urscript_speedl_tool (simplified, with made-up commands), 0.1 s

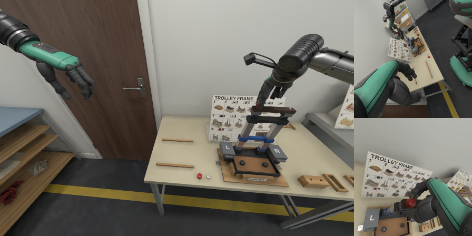R 331 250 404, -1 100 1, 57 0 82, 26, tips 15 27 124, 23 67 125, 7 69 125, -10 40 62, -21 39 56. L -300 162 319, 0 100 0, -100 0 -8, 38, tips 15 -20 125, 24 -73 125, 7 -74 126, -10 -40 66, -21 -39 60. Base. Head 5 35. Camera 1373, 0 62 78, 100 1 0

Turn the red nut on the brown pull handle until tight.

right: speedl(in_tool([0.004, 0.001, 0.000, 0.00, 0.01, -0.56]), a=5)
right: rq_move(182)
right: set_thumb([0.000, 0.000, 0.000])
right: set_index([0.000, 0.000, 0.000])
right: set_middle([0.000, 0.000, 0.000])
right: set_ring([0.000, 0.000, 0.000])
right: set_little([0.000, 0.000, 0.000])
left: speedl(in_tool([0.000, 0.000, 0.000, 0.00, 0.00, 0.00]), a=5)
left: rq_move(153)
left: set_thumb([0.000, 0.000, 0.000])
left: set_index([0.000, 0.000, 0.000])
left: set_middle([0.000, 0.000, 0.000])
left: set_ring([0.000, 0.000, 0.000])
left: set_little([0.000, 0.000, 0.000])
set_base([0.000, 0.000, 0.00])
set_head([0.00, 0.00])
